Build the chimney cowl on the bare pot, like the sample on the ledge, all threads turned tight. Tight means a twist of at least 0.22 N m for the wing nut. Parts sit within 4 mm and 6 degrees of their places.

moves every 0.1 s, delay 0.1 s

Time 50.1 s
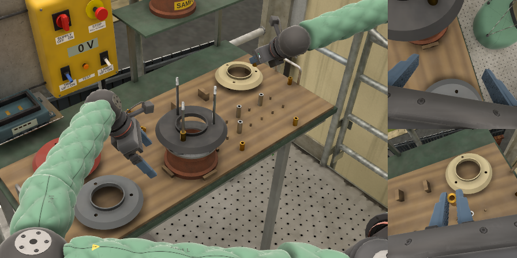C541 R551706577458569560582500558014e695634564 L476722477547588508515500401110e449649348

R477476459499481501500e490489498 L485508491499517508500
R478478458500481501500e489489498 L485508491500517508500
R477478456500480500500e486489498 L484507491501517509500
R478478457500481500500e485490498 L484507491501516508500
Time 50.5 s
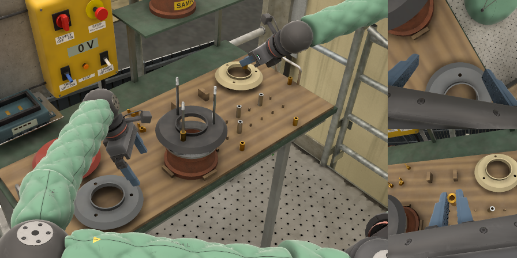C541 R541696559443569545562500578014e693629562 L469726473537593497490501400110e449648351

R478478457500481501500e484490498 L484507492501516508500
R478479456500481501500e482489498 L484507492502516508500
R478480456500481500500e480489498 L484507492502516508500
R479481455500481500500e478490498 L484507492503516508500
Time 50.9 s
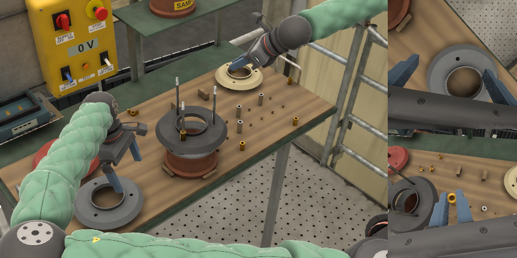C541 R531688540432568528538500593014e688623561 L462730470524597492467500406110e449648350

R479481455499481501500e477491498 L485507493503516508500
R479481454499481501500e475491497 L485507494504516507500
R481485458500482501500e474493497 L485508494504516507500
R483488463500485501500e476497499 L485508494505516507500
